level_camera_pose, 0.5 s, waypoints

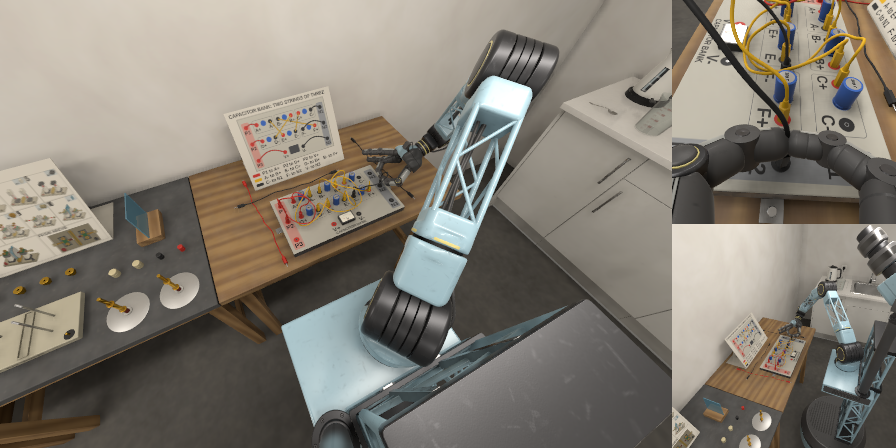R 175 719 701, -79 49 -36, -45 -7 89, 0, tips 0 -7 157, 30 126 155, 0 10 159, -30 127 155. Base. Camera 789, 0 83 56, 100 0 0
R544680425421549464455493589000t500500500i500500500m500500500r500500500 B500500500

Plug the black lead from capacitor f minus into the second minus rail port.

R544683425421549464455493589000t500511493m500482489
